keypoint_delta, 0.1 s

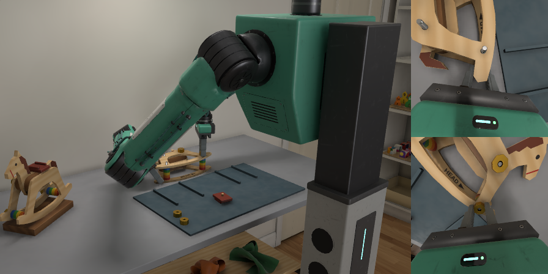R -1 592 1648, 0 100 0, -15 0 99, 25. L -163 656 1527, 51 83 21, 38 0 -92, 26. Base. Camera 673, 1 31 95, 100 -2 0

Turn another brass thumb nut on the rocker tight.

R500500500480499511520499489 L500500500 B500500500
